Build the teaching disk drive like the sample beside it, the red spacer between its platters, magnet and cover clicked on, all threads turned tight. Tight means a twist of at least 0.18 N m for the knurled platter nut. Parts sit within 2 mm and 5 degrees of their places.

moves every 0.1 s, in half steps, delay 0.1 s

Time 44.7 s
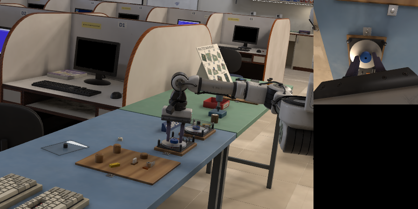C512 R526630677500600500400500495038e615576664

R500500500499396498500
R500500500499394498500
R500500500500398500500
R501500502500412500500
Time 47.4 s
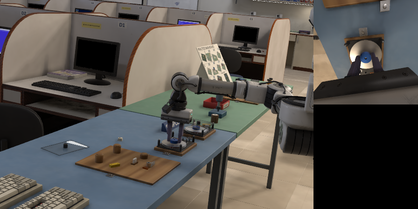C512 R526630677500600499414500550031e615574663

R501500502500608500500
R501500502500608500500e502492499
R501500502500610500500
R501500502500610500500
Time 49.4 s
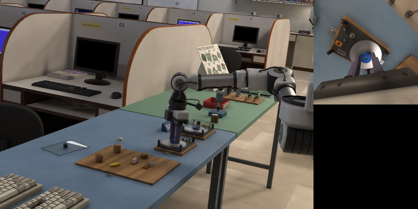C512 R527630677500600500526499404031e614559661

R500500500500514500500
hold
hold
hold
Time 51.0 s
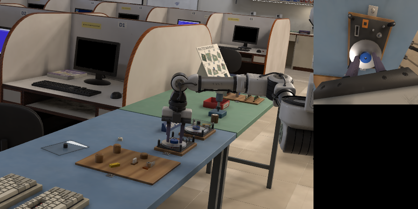C512 R526630677500600500599500513038e615567662

R500500500500396500500
R500500500500396500500
R500500500500396500500
R500500500500394500500
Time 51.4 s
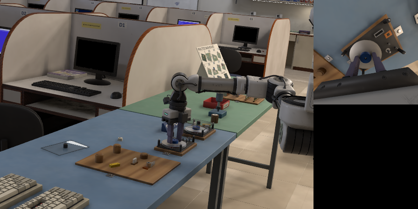C512 R526630677500600500561500579038e615569663

R500500500500394500500
R500500500500396500500
R500500500500396500500
R500500500500394500500
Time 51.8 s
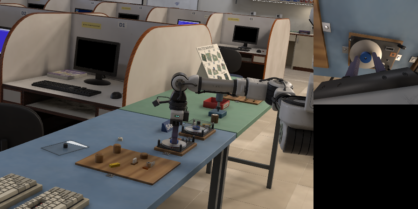C512 R526630677500600500486500599038e615572663

R500500500500394500500
R500500500500396500500
R500500500499396498500e497516502
R500500500499396498500
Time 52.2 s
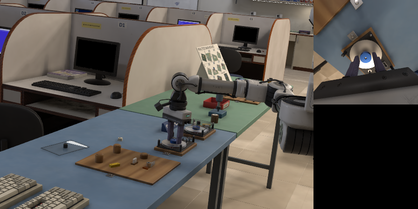C512 R526630677500600500420501560038e615574664

R498500501500394500500
R500500500500394500500
R500500500500396500500
R500500500500396500500
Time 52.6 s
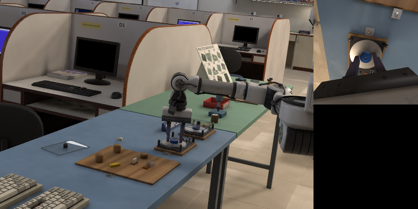C512 R526630677500600500401500486038e615576664

R500500500500394500500
R500500500500394500500
R500500500500398500500
R500500500500412500500
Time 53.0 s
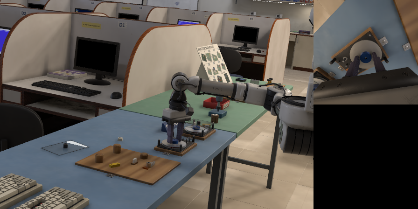C512 R526630677500600500440500420038e615577664

R500500500500430500500
R500500500500460500500
hold
hold
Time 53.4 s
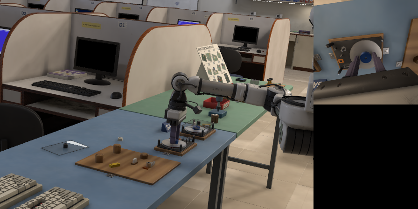C512 R526630677500600500469500405038e615578664

R500500500500500500485
hold
hold
hold
hold
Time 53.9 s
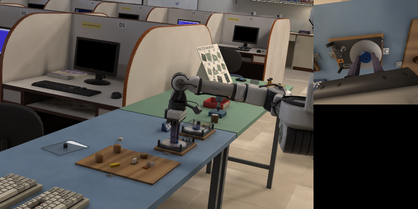C512 R526630677500600500469499405030e615578664

hold
hold
R501502502500500500493
R501502502500500500504
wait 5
R501502502500528500500
R501502502500558500500
R501502502500584500500
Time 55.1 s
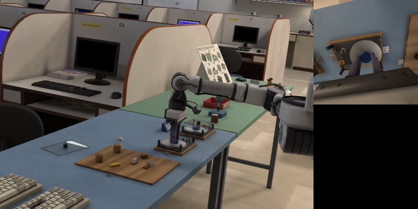C512 R526630677500600500451500413029e615577664

R501502502500600500500e500498500
R501502502500608500500
R501502502500610500500
R501502502500610500500
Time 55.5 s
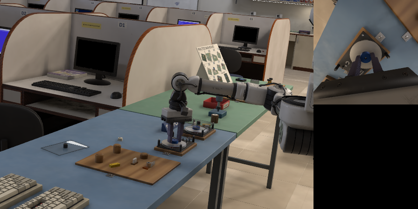C512 R526630677500600500404500472029e615576664

R501502502500610500500
R500500500500610500500
R500500500500608500500
R500500500500608500500e500500500
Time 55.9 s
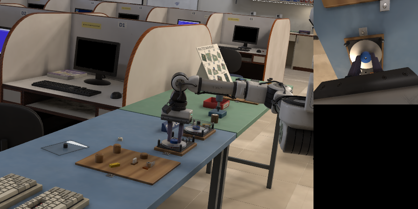C512 R526630677500600500414500551029e615574664

R501500502500608500500
R501500502500608500500
R500500500500608500500
R500500500500608500500
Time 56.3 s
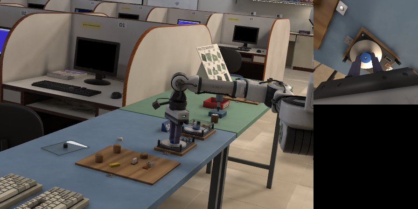C512 R526630677500600500477500597029e615573663

R500500500500608500500
R500500500500608500500
R500500500500608500500
R500500500500608500500
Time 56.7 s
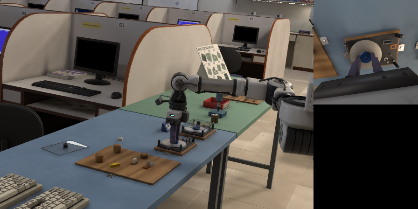C512 R526630677500600500555500584029e615570663

R500500500500608500500
R500500500500608500500
R500500500500608500500
R500500500500608500500
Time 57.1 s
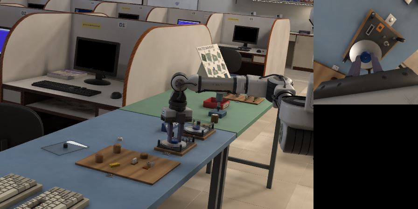C512 R526630677500600499598500518029e615567662

R500500500500608500500
R500500500500608500500
R500500500500608500500
R500500500502608499500e498486497
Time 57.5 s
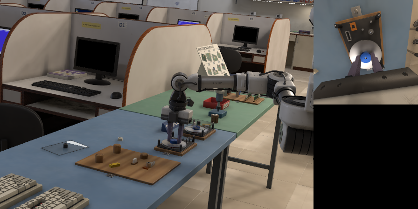C512 R526630677500600499581500441029e614563662

R500500500502606499500
R500500500500590500500
R500500500500570500510
R500500500500540500509
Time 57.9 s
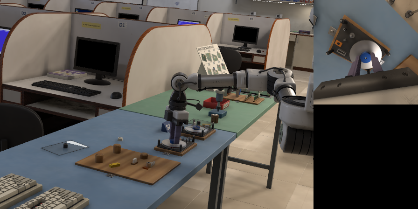C512 R526630677500600500527499404029e614560661

R500500500500514500500
hold
R500500500500498500500
R500500500500484500500
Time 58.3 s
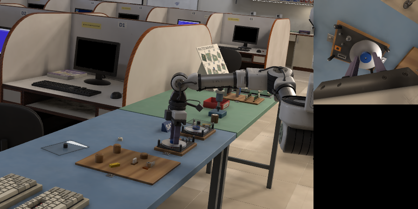C512 R526630677500600500521499402038e614559661

R500502500500468500500
R500502500500452500500
R500500500500436500500
R500500500500418500500
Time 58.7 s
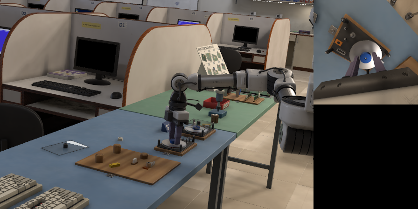C512 R526630677500600499553499415038e614561661

R500500500500404500500
R500500500500398500500
R500500500500396500500
R500500500500394500500
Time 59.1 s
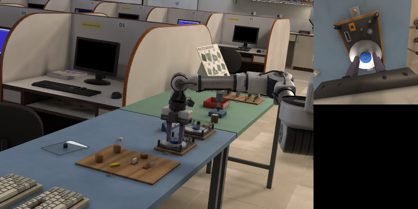C512 R526630677500600500597500474038e615565662

R500500500500394500500
R500500500500396500500e500522504
R501500502500396500500
R500500500500394500500
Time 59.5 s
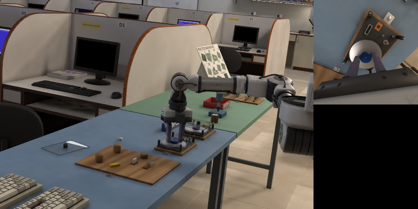C512 R526630677500600499586500550038e615569663

R500500500500394500500
R500500500500396500500
R500500500500396500500
R500500500500394500500
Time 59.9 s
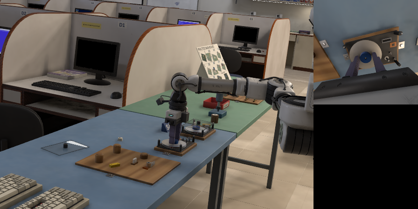C512 R526630677500600500525500597038e615571663

R500500500500394500500
R500500500500396500500
R500500500500396500500
R500500500500396500500
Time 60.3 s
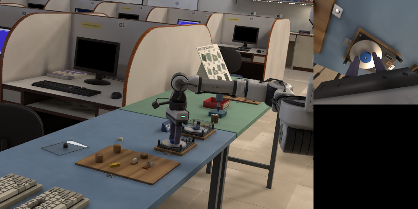C512 R526630677500600500449500586038e615573663

R500502500499394498500
R500500500499394498500
R500500500500396500500
R501500502500396500500e501518502
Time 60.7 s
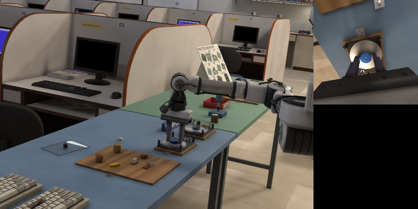C512 R526630677500600500403500525038e615575664

R500500500500398500500
R500500500500410500500
R500500500500430500500
R500500500500460500500
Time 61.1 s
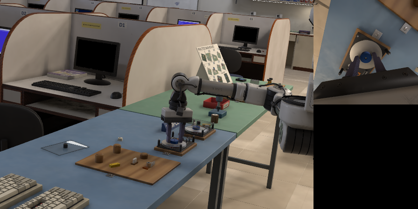C512 R526630677500600500408500460038e615577664

hold
hold
R500500500500500500485
hold
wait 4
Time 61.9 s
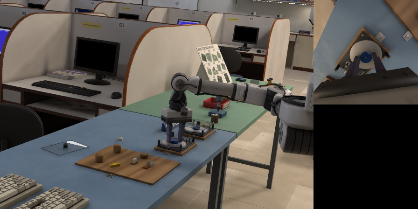C512 R526630677500600500411500454038e615577664

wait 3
R500500500500500500491
hold
hold
R501500502500528500500
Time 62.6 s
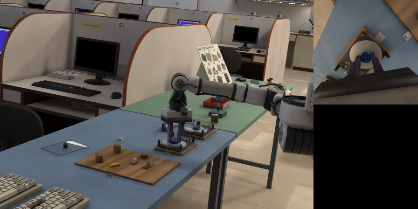C512 R526630677500600500411500454031e615577664

R501500502500560500500
R500500500500584500500
R500500500500600500500
R500500500500606500500
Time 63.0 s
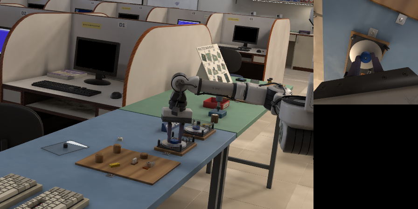C512 R526630677500600500401500511031e615576664

R500500500500608500500
R500500500500610500500
R500500500500610500500
R500500500500608500500
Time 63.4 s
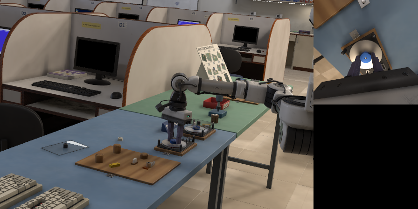C512 R526630677500600500440500580031e615574663

R500500500500608500500
R500500500500608500500
R500500500500606500500
R500500500500592500500
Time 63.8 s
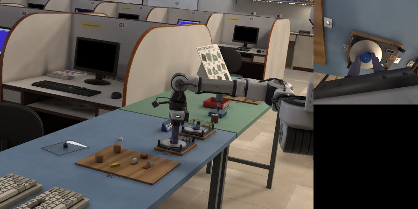C512 R526630677500600500516500599031e615571663

R500500500500574500500
R500500500500560500500e500500500
R500500500500552500500
R500500500500546500500
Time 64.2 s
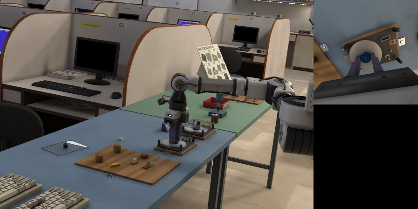C512 R526630677500600499560500580031e615570663

R500500500500546500500
R500500500500546500500
R500500500500546500500
R500500500500546500500
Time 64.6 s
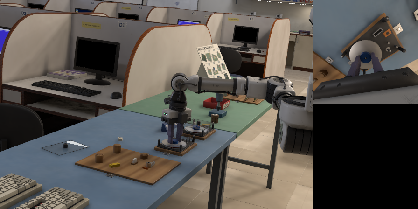C512 R526630677500600499583500555031e615569663

R500500500500544500500
R500500500500500500500
hold
hold
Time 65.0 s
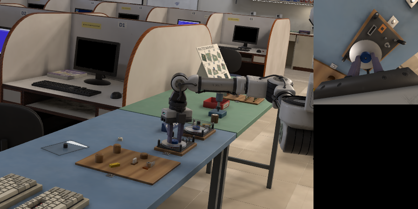C512 R526630677500600499588500547031e615568663

hold
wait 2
R500500500500504500500
R500500500500508500500
R500500500500512500500
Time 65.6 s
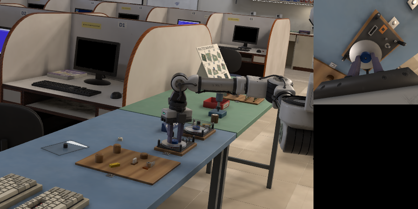C512 R526630677500600499589500546031e615568663

R500500500500514500500
hold
hold
R500500500500502500510
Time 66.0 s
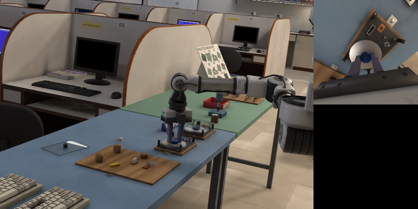C512 R526630677500600499591500541031e615568663

R500500500500502500508
hold
hold
hold
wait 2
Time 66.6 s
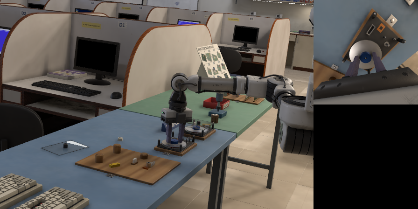C512 R526630677500600499592500540039e615568663

hold
R500482500
R497464495501498502487
R492460477507480505500
R482468457514460508500
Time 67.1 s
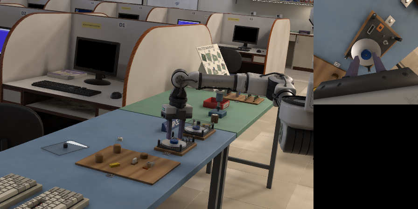C512 R525625675499600502589501546039e615565662

R475482445519444512500
R470494439521436516500
R468498436518432520500
R468498433515432522500
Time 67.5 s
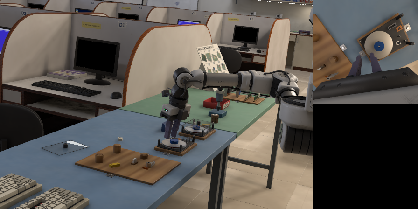C512 R519622662484598512559500581026e618564662

R468498433511432524500
R467498431509432527500
R468500428504434528500
R470498427502434527500
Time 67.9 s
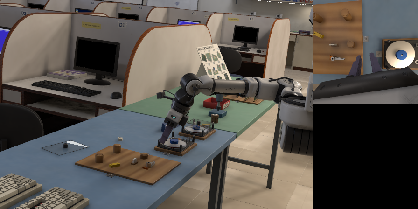C512 R512622647460592505512500599026e623572662

R472498426499432526500
R472498424495432528500
R474498423492434526500
R476500426490436522500
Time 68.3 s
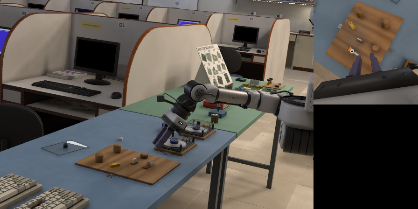C512 R506621630447582478463500593026e624587663

R482508441491452517500
R487514457493472511500
R492516474496488505500
R497516490
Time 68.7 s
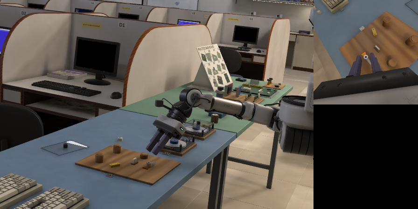C512 R503623620447575461441500581026e620596663

R499510498
R500504500500500500500
hold
hold
hold
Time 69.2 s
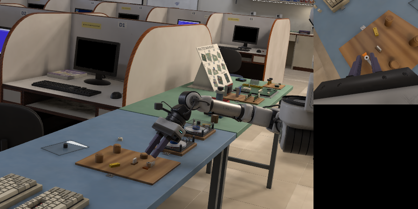C512 R503625620447575461441500581026e620597663

R495510496500498500500
R491520492
R491524492500498500500e490516499
R495524496e494518497
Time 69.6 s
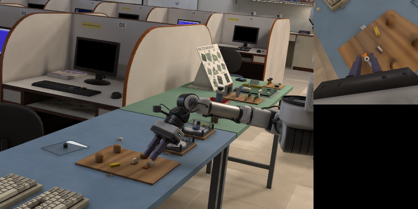C512 R501628619448575460440501580026e618599663

R497518499
R498512501
R500508500
hold
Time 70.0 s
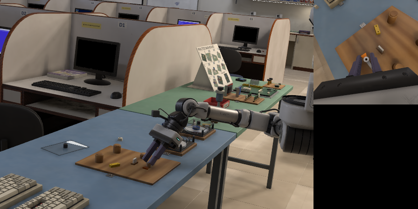C512 R501631618448575460440500580026e618601662

R500500500
R500500500500500500485
hold
hold
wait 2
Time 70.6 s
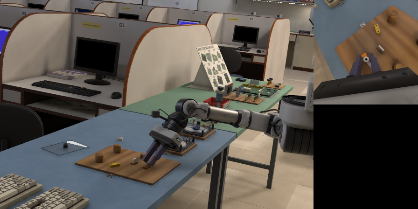C512 R501631618448575460440500580015e618601662

hold
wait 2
R500480500
R501460502
R506442515503508501500
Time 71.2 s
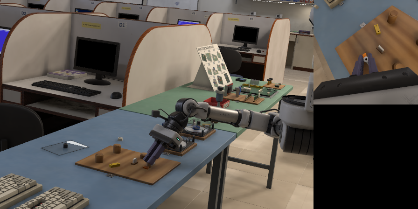C512 R501629618448575460440500580014e618599663

R512436530501520502500
R518454547500542500500
R521478561498560501500
R525494568499570503500
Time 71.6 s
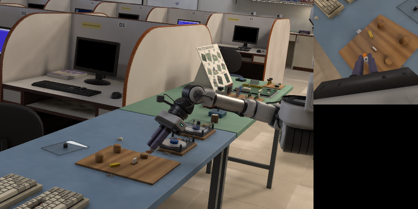C512 R504618626440576474460500591014e627590662

R527498572501572502500
R529498571500572500500
R530500573498574501500e520482495
R532500572498574501500e506490499
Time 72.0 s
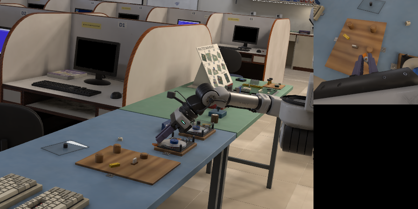C512 R510617642434575508512500599014e635585660

R534498571500572500500
R535498570500572500500
R537500569501574502500
R537500569501574502500
